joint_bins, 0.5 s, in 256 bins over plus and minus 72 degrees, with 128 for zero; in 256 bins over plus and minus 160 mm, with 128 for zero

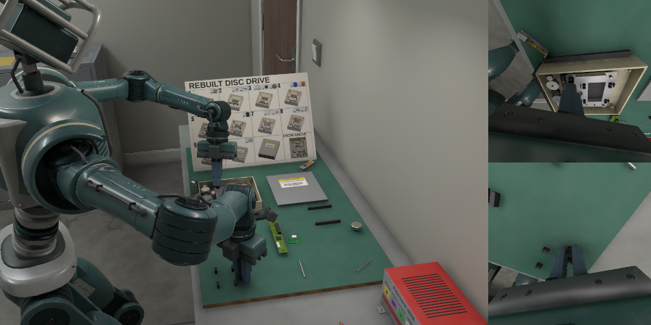R joints 101 75 -125 123 -102 67 30, 343 -325 26, 1 0 -100, 34 -94 0, 11. L joints 81 24 -92 85 -81 77 -72, 457 38 63, -20 -24 -95, 77 -64 0, 0. Torso joints 410. Base. Camera -37 -1064 762, 42 78 -47, 87 -49 -3

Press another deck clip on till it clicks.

128 128 128 128 128 128 128 16 127 128 127 127 127 127 127 0 128 128 128 128
